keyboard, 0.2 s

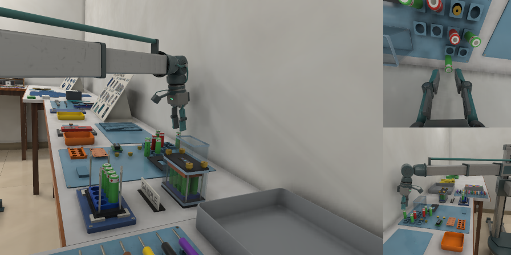R -30 191 998, 14 98 11, -64 0 77, 32. Base. Camera 1086, 2 19 98, 100 -9 0

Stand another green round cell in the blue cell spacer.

> a1 f4
